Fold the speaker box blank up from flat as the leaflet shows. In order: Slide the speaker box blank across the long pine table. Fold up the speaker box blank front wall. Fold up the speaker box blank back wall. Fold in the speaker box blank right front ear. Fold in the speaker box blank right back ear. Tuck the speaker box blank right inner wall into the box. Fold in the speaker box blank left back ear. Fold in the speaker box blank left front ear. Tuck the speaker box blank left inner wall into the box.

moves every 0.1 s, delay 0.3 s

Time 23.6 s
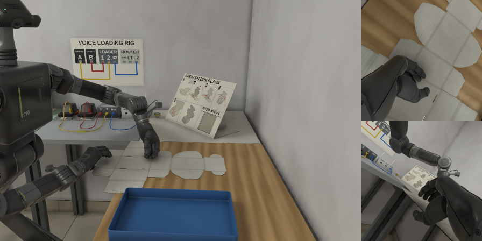C518 R420635538535559573526419552036t515521624i521572625m504572625r488573622l473575609e373614417 L470629541497557418448429452022t515472624i521434626m504435625r488437621l472433609e411589632

L499506500r498488502
hold
hold
R504488499499498500500e508493497
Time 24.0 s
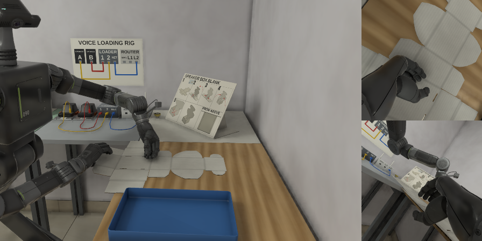C518 R420632538535559573526419553036t515521624i521572625m504572625r488573622l473575609e372615417 L470629541497557418448429452022t515472624i521434626m504435625r488435622l472433609e411589632

R508476498498496501500t500501500e528475490 Lr498487502
R514468497497495502500
R521469498494495503500t499502500
R528472499493496503500 Lr497487501
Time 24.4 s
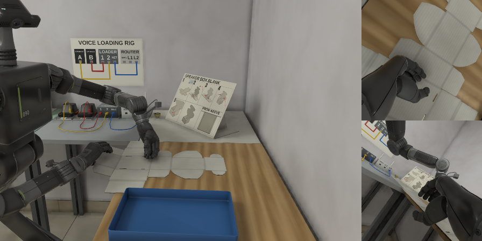C518 R421630538534559573526419553036t515521624i521572625m504572625r488573622l473575609e373615417 L470629541497557418448429452022t515472624i521434626m504435625r488435622l472433609e411589632

R534478499492498503500
R537487499493498503500t500503500i500499500r500496500l500496500 Lr497486502
R538496498495497502500t500501500m500499500r500498500l500499500
R536505498497494501500r500497500l500497500 Lr497485502
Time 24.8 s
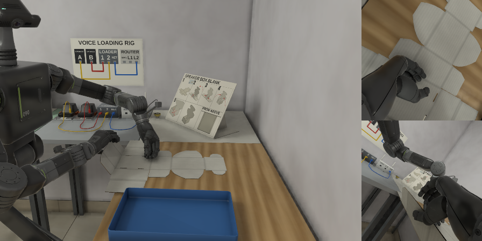C518 R429618537528566570525424561036t515521625i521572625m504572625r488573622l473575609e392595413 L470629541497557418448429452022t515472624i521434626m504435625r488436621l472433609e411589632

R532513497498490500500t499506499i500497500m500498500
R526517496499489500500t499513497i500493499m500497499r500497500l500497500 Lr497485502
R519516497499492500500t500521494i500489497m500495498r500498500
R512511499499495500500t501520494i500489497m500494499l500499500
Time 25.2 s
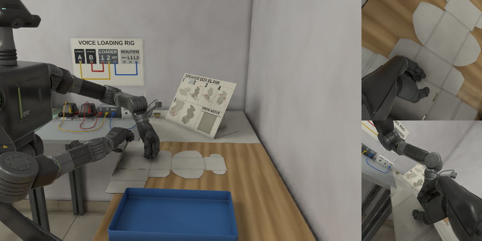C518 R444618537522571567522429567034t517522625i521571625m504571625r488570622l473572609e399589417 L470629541497557418448429452022t515472624i521434626m504435625r487435621l472433609e411589632

R506506500t500510497i500494498 Lr498485503
R502502500500499500500t497483505i500507502m500501501 Lr498484503
R500500500t496475507m500502502
Rt496474506i500507502
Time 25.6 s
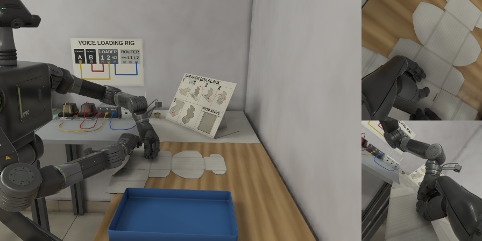C518 R450624536514572568515430570002t518545619i521559623m504566624r488568622l473570609e397600423 L470629541497557418448429452022t515472624i521434626m504435625r487435621l472433609e411589632

Rt496476504
Rt496477503 Lr497486501
Rt495477503
Rt495478502
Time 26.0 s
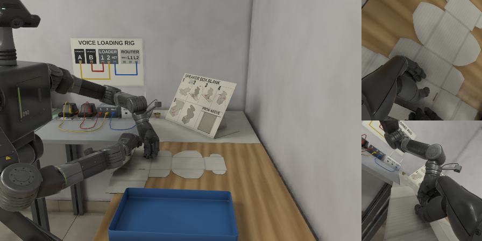C518 R450623536514571569514430570018t517534623i521567625m504567626r488568622l473570609e397601424 L470629541497557418448429452022t515472624i521434626m504435625r488434622l472433609e411589632

Rt494478502
Rt494478501
Rt493477501
R497501499499503500500t493474501i500503501m500503500r500503500l500503500
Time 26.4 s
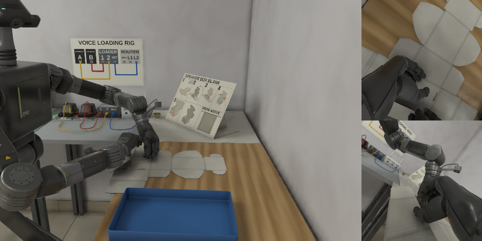C518 R450623536514571569514430570022t517530624i521567625m504567626r488568622l473570609e397601424 L470629541497557418448429452022t515472624i521434626m504435625r488434622l472433609e411589632

R487491501500509500500t493474500i500503500
R476484502501513500500t493474499i500504500m500505499r500504500l500504500
R467482504502512499500r500503500
R461485503502508499500i500503500m500503500r500503500l500503500
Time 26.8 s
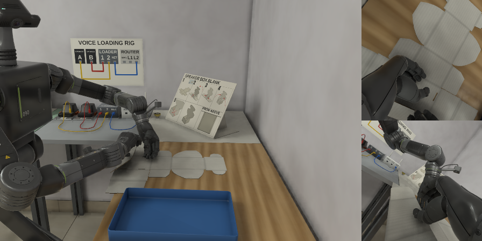C518 R449622536515571568516430570031t516522625i521569626m504568626r488569622l473571609e397600423 L470629541497557418448429453022t515472624i521434626m504435625r488434622l472433609e411589632

R457489502502504500500t501506501e510464492
R462494500501502501500t504517501e505478495
R479497500t505518501
Rt504513500
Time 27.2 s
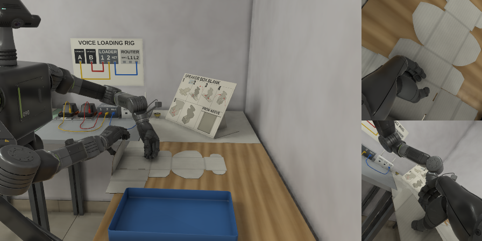C518 R436616537526570567525428565057t510500623i521573625m504573625r488573622l473575609e401584416 L470629541497557418448429452022t515472624i521434626m504435625r487435622l472433609e411589632

hold
hold
hold
hold
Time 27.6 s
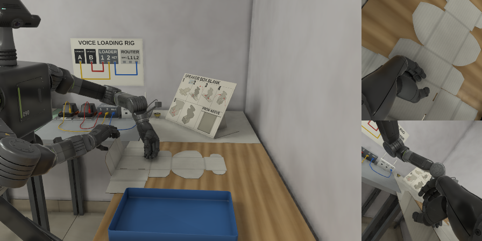C518 R428615537526569567527428564039t515519625i521573625m504573625r488574622l473576609e402579414 L470629541497557418448429452022t515472624i521434626m504435625r487435622l472433609e411589632

R501500501
R501500502
hold
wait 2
R500497478
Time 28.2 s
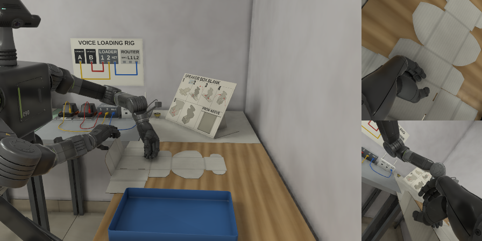C518 R428615538526569567526428564038t515520625i521573625m504573625r488574622l473576609e403579415 L470629541497557418448429452022t515472624i521434626m504435625r487435622l472433609e411589632

R498495459501499500500
R498496456501500499500 Lr497485503
R497499468502500499500
R499500475503501499500 Lr498485502
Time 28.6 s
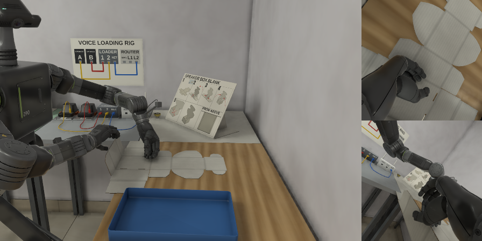C518 R428614533526569567526428564038t515520625i521573625m504573625r488574622l473576609e401579413 L470629541497557418448429453022t515472624i521434626m504435625r487435621l472433609e411589632

R500502476503501499500m500499500r500499500
R500503474503502498500t500503500i500499500r500498500l500498500
R500505471505503498500t500507499i500497500m500498500
R500506470507504497500t500502500i500499500e445532506 Lr498486502
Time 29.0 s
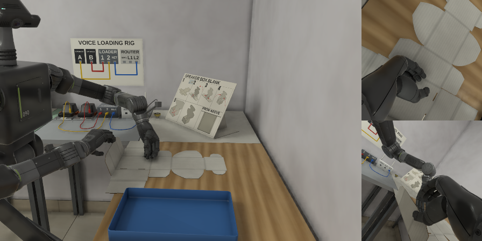C518 R427613520527567569526426562038t515520625i521573625m504573625r488574622l473576609e380590402 L470629541497557418448429452022t515472624i521434626m504435625r487434622l472433609e411589632

R500508470508504497500i500498500m500498500r500499500l500498500e450525509
R501514470511506495500t500499500r500499500e448530518 Lr497486501
R502522470515508492500t500501500m500498500r500498500e443539533 Lr497487501
R504535476519512489500t500502500m500499500r500498500l500498500e443550556
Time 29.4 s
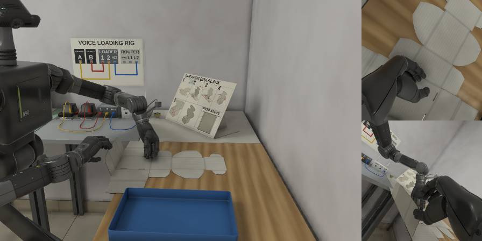C518 R427615508532561572525421555032t515524624i521571625m504571625r488572622l473574609e358604402 L470629541497557418448429452022t515472624i521434626m504435625r488434622l472433609e411589632

R505544485521514488500t500507498i500497499m500498499r500496500l500496500e454552574
R505546495517511491500t500503500i500496500m500497500e474540567
R506540501510506494500t500505499i500498499m500498499r500497500l500497500
R513524506t500497501i500501500m500500501l500499500
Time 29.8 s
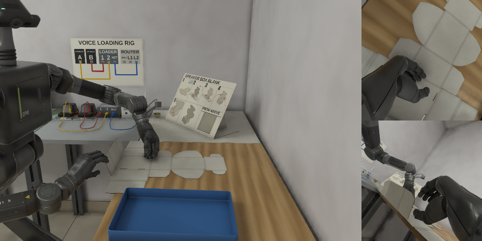C518 R428625497548540579520408534030t515525624i521570625m504569625r488570622l473572609e336619414 L470629541497557418448429452022t515472624i521434626m504435625r487434622l472433609e411589632

R520512510501501500500t500501500i500497500m500497500r500498500l500498500
R524503512t500504499i500497500m500499500
R524501512t500499501i500501501m500499500 L499506501
R518500508t500502501i500498501m500495500r500495500l500495500 L500498502499500501500
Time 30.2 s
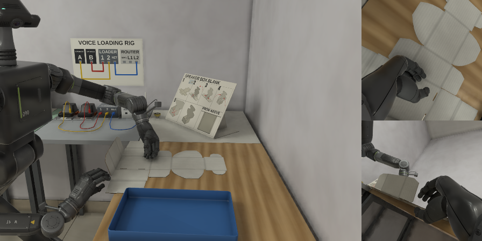C518 R431637497556525579515403520024t515528624i521568625m504567625r488566622l473568609e331630434 L470629541497557418447429452022t515472624i521434626m504435625r488434622l472433609e411589632

Rt500502501i500497500m500496500r500495500 L501488505498501502500t500501500i500499499m500499500r498486502l500498500
Rt500505500i500494500m500495500r500494500l500495500 L506485519494504505500t500505500i500495499m500495500r498484501l500495500
Rt500505500i500494500m500495500r500494500l500495500 L513487534488509509500r500492499l500495500
Rt500505500i500495500m500495500r500494500l500495500 L517493546484512513500i500497500r502506499
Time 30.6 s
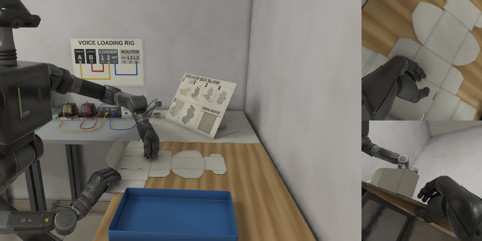C518 R439638501557526578516403520020t515530625i521566626m504563625r488563622l473565609e339633437 L470628541496557418448429453022t515472624i521434626m504435625r486429623l472432609e411588632

Rt500505500i500494500m500495500r500494500l500495500 L520495550482513514500r502511499
Rt500505500i500494500m500495500r500495500l500495500 L520496550483513514500
Rt500505500i500494500m500495500r500499500l500495500 L519497547483513513500
R500502499500500498500t500505500i500495500m500497500r500500499 L518501537486511510500r500502499
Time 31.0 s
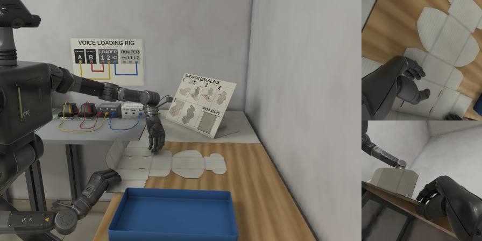C518 R439638501557526578516403521007t515536625i521558626m504557625r488555622l473558609e339633437 L474623555479542411454416471032t515476624i521430625m504430625r487422623l473427609e408585636

R500503499500500494500t500508497i499495498m500498499r500497499l500496500 L518507526490508507500
R500505499500500490500t502520491i499489494m500494496r501496498 L513509513495505504500
R500506499499500486500t504529484i498483491m501491494r501495498 L506505504498502502500
R500507499499500485500t503528485i499482491m501490495r501494498 L501501500
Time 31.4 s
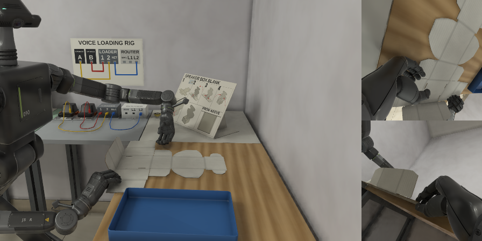C518 R439638501557525578514403521000t515539625i521554627m504555626r487554622l473553609e339633438 L481622572460517410467406497032t515477624i521430625m504430625r487429622l473427609e413586631

R500508499499500484500i500480491r501495498
R501509499499500485500t503525487i503479491
R501509499499500486500
R500508500499500488500i497480491m500490495
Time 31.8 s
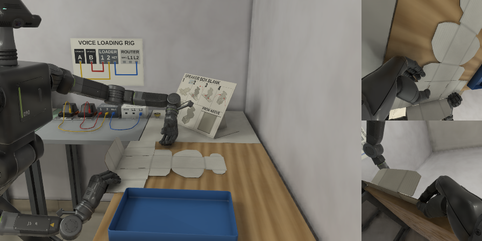C518 R439639502561513578494402521000t515544623i516555625m504554625r488552622l473550609e342634442 L483624575457513411469405502032t515477624i521430625m504430625r487429621l473427609e418587625

R500507500499500490500
R500506499499500494500
hold
hold
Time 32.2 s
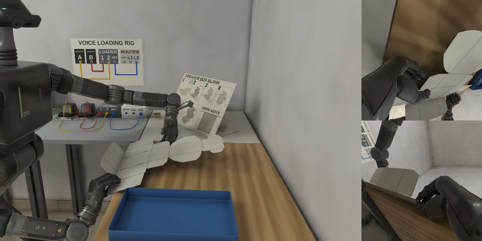C518 R440640501562501578475405521000t517543623i522554626m504554625r488553622l473551610e348635446 L483624575457513411469405501032t515477624i521430625m504430625r487429621l473427609e418587625

hold
hold
hold
L500500500
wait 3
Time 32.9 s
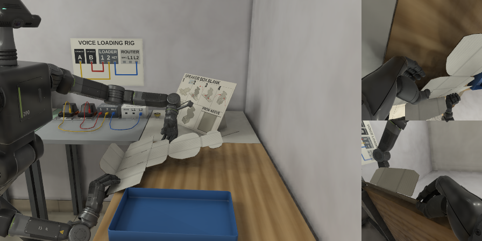C518 R440641501562499578471407522000t516543623i521555626m503554625r488553622l473551610e350635447 L483624575457513411469405501032t515477624i521430625m504430625r487429621l473427609e418587625

L500501487500500501500i500499500r500501500l500501500
Rt501526487m502489494 L500502475499499502500t500495499i500502500m500501500r500503500l500503500
R500504499500500501500 L499502466t500498500i500501500m500502500r500501500l500502500
L500500467t500497500m500501500r500504500l500505500
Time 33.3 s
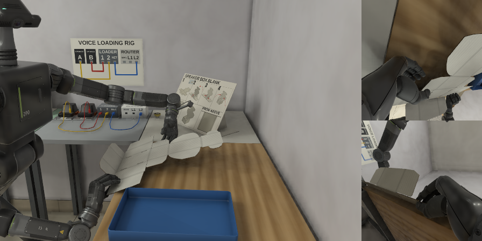C518 R440641501562499578471407522000t516543623i521555626m503554625r488553622l473551610e350635447 L483624575457513411469405501032t515477624i521430625m504430625r487429621l473427609e418587625

L499500468500500499500t501488497i500506499m500503499e503502494
L499499470500500498500t502482495i500509498m500505499r500504500l500504500e503501495
L500499472500500498500t502476492i499513497m500507498r500503500l500503500e502502495
L500499474500500497500t502482493i499510497m500506498r500503500l500503500
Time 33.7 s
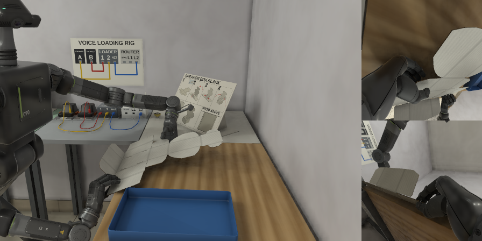C518 R440641501562498578471407521000t516543623i521554626m505554625r488553622l473551610e350635447 L483625562457512410471404502027t515473624i521431625m504432625r487433621l473431609e419589623

L500499482500500497500i500507498m500505499r500503500
L499498491499500497500t501491496i500509497m500503499
L498500495499500497500t500491497i500512496m500504499l500501500
Rt500525487m500490495r500497498 L498500496500501496500t500490497i499514496m500505499r500503500l500503500
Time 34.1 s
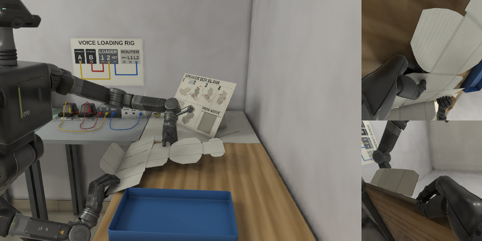C518 R440641501562498578471407521000t516543623i521555626m505554625r488553622l473551610e350635447 L484625552458513410467406501000t517453618i520440623m504439623r487437621l473436609e420590620

L498500496500501496500t500489496
L497500495500501496500t500488495i500515495m500505499r500504500l500504500
L497500495499501497500t500487494i500516494m500505498r500503500l500503500
R502502500499500502500r500498499 L497500496499501495500i500517494m500505498r500503500l500503500
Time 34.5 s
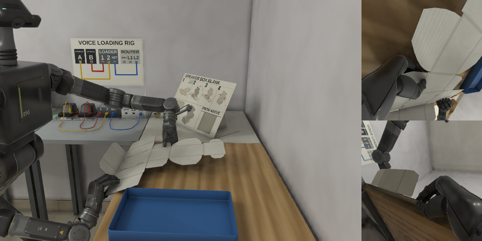C518 R439641501562498578471407522000t516543623i521554626m505554625r488553621l473551610e350635447 L484625552459516410462407501000t517452618i520440624m504442623r487440621l473438609e419590621

R502501501499500505500 L497498496500500489500m501505498
R502500501500500508500 L495497496500500482500
R502499501500500510500 L494496496500501478500t500485493i499518493m501505498r500501500l500501500
R502499500500500510500 L493496496499501478500
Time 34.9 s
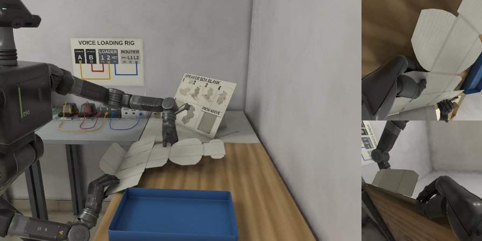C518 R439641501562499578471407522000t516543623i521554626m505554625r488553621l473551610e350635447 L484625552460518410456410502000t518452619i521441625m504443623r487444621l473442609e418591623

R502499500500500510500l500498499 L493497496499501479500
R502498501500500510500 L492498496500500479500t498487494i498519492m500506498l500501500
R502498501500500510500 L491499495500500478500
R502498500500500510500 L490499495500501478500
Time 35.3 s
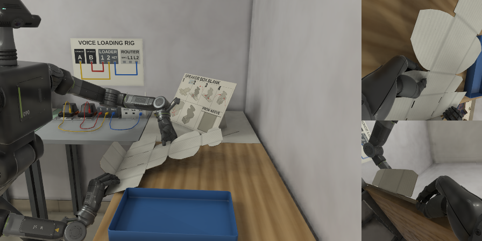C518 R439640501562506578482404522000t516542623i521554625m505554625r488553621l473551610e347635445 L483623552467529410432427501000t519451619i522440625m505443624r487445621l473443609e411592629

R502498501501500510500 L489500495500501479500
R502498501501501510500t500527487r500499500l501499500 L488501495500501479500e481501513
R502498501500501510500 L488502495499501479500
R502498501500500510500 L487503496500501479500i502520492
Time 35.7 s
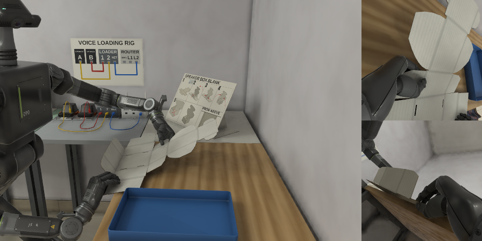C518 R439639501560514578495402522000t516542624i521553625m505553625r488553621l472550609e343634442 L481623552478537410413451501000t518451619i518440625m505444624r487445621l473444609e403593636

R502499501500500510500 L487505496500501479500
R502499501501500510500e496498497 L487507497500501478500
R502500501500500507500 L486507497499501476500t498486493r501504498
R502500501500500504500 L484507496499501474500
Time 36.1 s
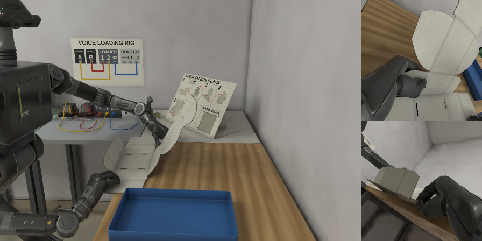C518 R439638501559521578507402521000t516542624i521553625m505553624r487553621l473549609e341633439 L478623552490542410402478501000t518451619i521440625m505443624r487445621l473444609e396594640

L483508494500501473500e462543485
L484509495500501474500e454558470
L488509497501500483500e465544473
Le482521485
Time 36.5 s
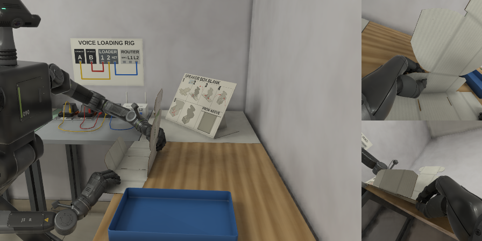C518 R439638501557525578515403521000t516541624i521553625m505553624r487553621l473549609e339633438 L473625552505542409401513501000t518452620i523441625m505443625r488444621l473444609e387599642

R502501501 Li497517492m500508496r500504498
hold
L499506497
Le502497503
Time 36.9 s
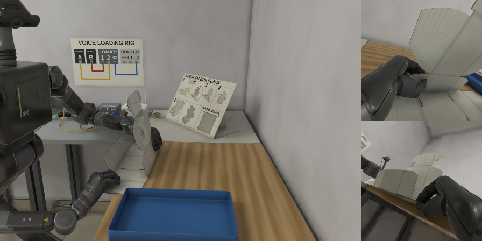C518 R439638501557525578515403521000t516541624i521553625m505553624r487553621l473549609e339633438 L470625552514540410406533500000t518452620i523442625m505442625r488444622l473443609e374614634

Le506491508
L499506497501501501500e509486512
Le509485511
Le508486510
Rt499527486m500492496r500500501 Le507489507
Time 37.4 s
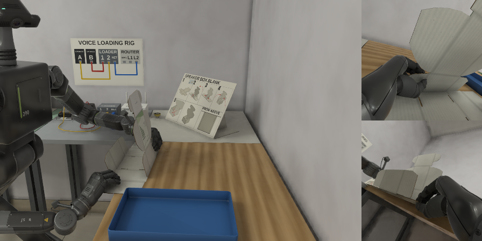C518 R439638501557525578515403520000t516541624i521553625m505553624r487553621l473549609e339633438 L470625552514540410406533500000t518452620i523442625m505442625r487444621l473443609e374613634

hold
hold
Rt499527487r500497499l501499499
hold
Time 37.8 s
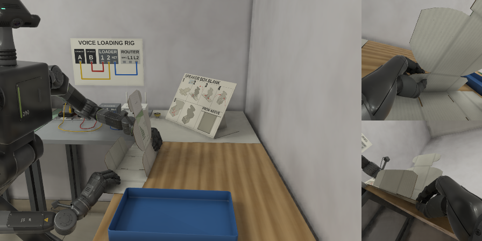C518 R439638501557525578515403520000t516541624i521553625m505553624r487553621l473549609e339633438 L470625552514540409406534500000t518452620i523442625m505442625r487444621l473443609e377608638

hold
L499505497502501502500t498491495i498512495m500506497r501502499
L499505498t499498499i499503499m500501499r500501500
L500504498502501502500t500501500i500499500m500499500r500499500l500499500
L500502498t500501500i501499500m500499500r500499500l500498500
L503500495501503501500t500501500i501499500m500499500r500499500l500498500
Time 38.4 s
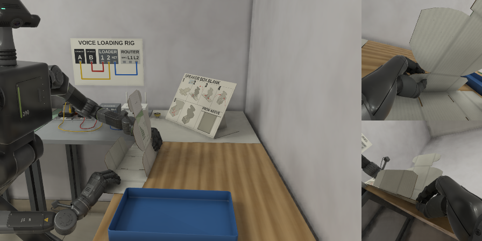C518 R439638501557525578515403520000t516541624i521553625m504553624r487553622l473549609e339633438 L470625552514541410406533501000t518453620i523441625m505442625r487443621l473443609e378607639

L507497492501505501500t500501500
L509495490500506500500
L509494491500506500500i499500500
L506497493
